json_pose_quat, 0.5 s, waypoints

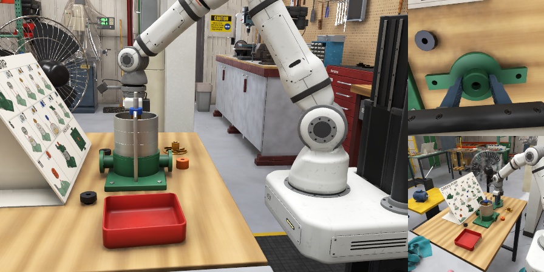R 544 -218 32, 0 0 -100, 0 -100 0, 46. Camera 516 869 319, -16 -96 -25, -99 15 3
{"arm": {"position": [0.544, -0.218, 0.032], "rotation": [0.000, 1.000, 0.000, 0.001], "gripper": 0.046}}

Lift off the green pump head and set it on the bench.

{"arm": {"position": [0.544, -0.219, 0.031], "rotation": [-0.001, 1.000, 0.000, 0.001], "gripper": 0.060}}
